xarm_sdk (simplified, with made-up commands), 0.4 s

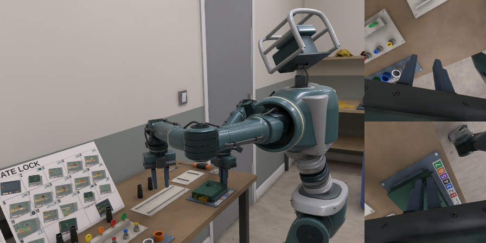R 334 42 45, 1 1 -100, -96 27 -1, 8. L 399 387 147, 1 -1 -100, -64 -77 0, 30. Base. Camera -288 1181 595, 58 -79 -21, -81 -58 -5
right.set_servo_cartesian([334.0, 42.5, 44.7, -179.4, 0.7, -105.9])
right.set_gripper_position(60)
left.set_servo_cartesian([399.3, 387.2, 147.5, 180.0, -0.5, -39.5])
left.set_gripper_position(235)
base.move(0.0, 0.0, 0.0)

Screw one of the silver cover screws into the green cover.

right.set_servo_cartesian([334.7, 41.9, 42.7, -180.4, 0.8, -153.4])
right.set_gripper_position(50)
left.set_servo_cartesian([399.4, 387.3, 147.3, 180.0, -0.5, -39.5])
base.move(0.1, 0.0, 0.0)
